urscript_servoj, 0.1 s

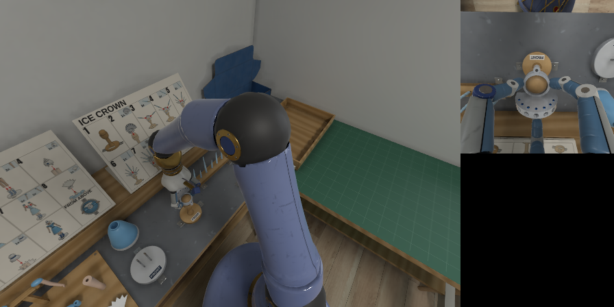R joints -22 23 13 110 -7 50 -61, 411 224 119, -2 -3 -100, -18 98 -2, 43, tips 0 -32 146, 27 15 145, -23 13 144. Torso joints 501. Base. Camera 18 135 726, 67 -14 -73, -20 -98 0
servoj([-0.3796, 0.3933, 0.2349, 1.9218, -0.1308, 0.8736, -1.0645])
rq_move(178)
set_thumb([0.000, -0.032, 0.146])
set_index([0.027, 0.015, 0.145])
set_middle([-0.023, 0.013, 0.144])
set_torso([0.501])
set_base([0.000, 0.000, 0.0000])

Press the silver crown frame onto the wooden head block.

servoj([-0.3813, 0.4046, 0.2332, 1.9275, -0.1350, 0.8565, -1.0612])
rq_move(204)
set_thumb([0.000, -0.021, 0.142])
set_index([0.018, 0.004, 0.141])
set_middle([-0.020, 0.009, 0.143])
